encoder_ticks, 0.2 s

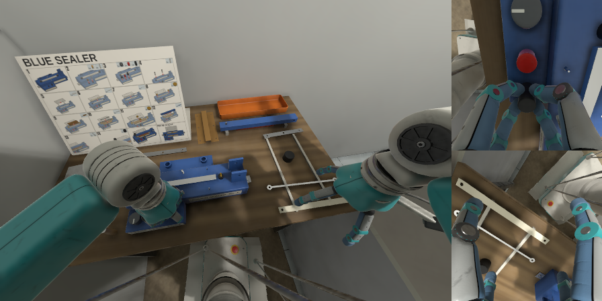R joints -15 1 -15 121 -3 -107 -81, 243 -232 121, 0 -1 -100, 0 100 -1, 126, tips 0 -73 123, 72 0 123, 0 72 123, -72 0 123. L joints -6 9 -38 104 3 -95 -88, 240 139 55, 0 1 -100, 58 81 1, 14, tips 0 13 122, 13 0 123, 0 -14 122, -14 0 122. Torso joints 649. Base. Head 0 55. Camera 147 0 453, 57 0 -82, 0 -100 0
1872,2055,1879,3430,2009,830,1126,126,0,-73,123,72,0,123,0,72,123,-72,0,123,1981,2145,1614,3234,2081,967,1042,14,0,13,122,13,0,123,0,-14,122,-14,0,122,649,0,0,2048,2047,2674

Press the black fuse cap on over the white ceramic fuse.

1873,2055,1879,3430,2010,830,1126,126,0,-73,123,72,0,123,0,72,123,-72,0,123,1981,2145,1614,3233,2081,968,1042,2,0,14,122,14,0,123,0,-15,122,-15,0,122,649,0,0,2048,2047,2673
